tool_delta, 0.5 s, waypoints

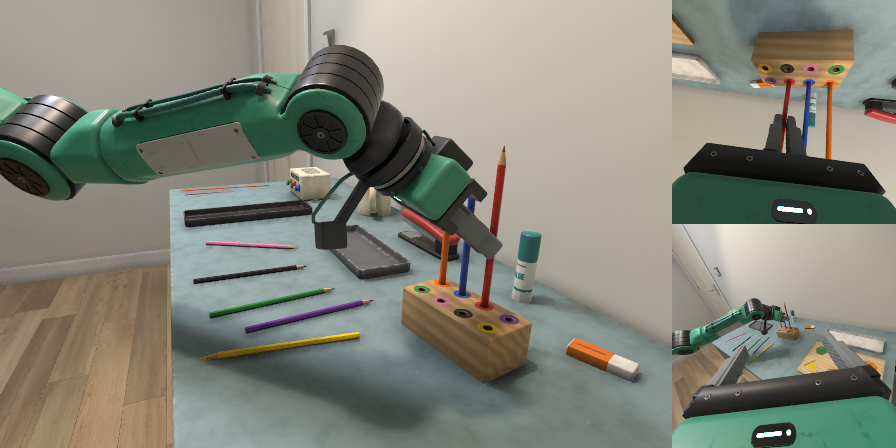R -46 -54 -6, 45 22 87, 88 7 -47, 110. L 151 145 398, 73 66 20, -27 0 96, 7. Camera 1050, 0 30 95, 100 0 0

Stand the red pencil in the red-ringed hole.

R500500500 L502500502500500500494
